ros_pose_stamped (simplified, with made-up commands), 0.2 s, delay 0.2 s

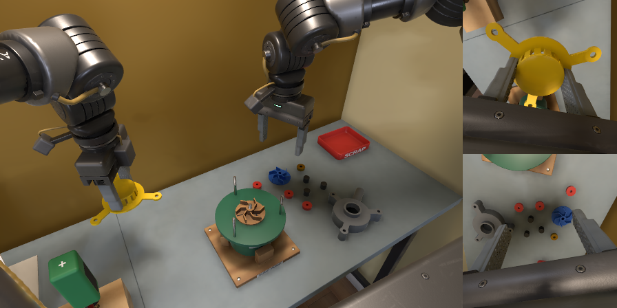R 508 -67 1020, 0 0 -100, 88 48 0, 80. L 516 282 1020, 0 0 -100, 90 -44 0, 55. Camera 70 231 1432, 71 -29 -65, -41 -91 -4
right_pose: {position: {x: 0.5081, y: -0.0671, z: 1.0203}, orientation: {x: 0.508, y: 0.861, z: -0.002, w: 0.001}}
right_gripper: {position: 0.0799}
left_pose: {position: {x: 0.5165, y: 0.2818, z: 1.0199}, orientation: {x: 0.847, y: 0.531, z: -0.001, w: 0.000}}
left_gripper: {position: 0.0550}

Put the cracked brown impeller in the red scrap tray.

right_pose: {position: {x: 0.4527, y: 0.0192, z: 1.0176}, orientation: {x: 0.476, y: 0.880, z: 0.001, w: -0.003}}
left_pose: {position: {x: 0.5162, y: 0.2823, z: 1.0199}, orientation: {x: 0.847, y: 0.532, z: 0.000, w: 0.001}}
left_gripper: {position: 0.0454}
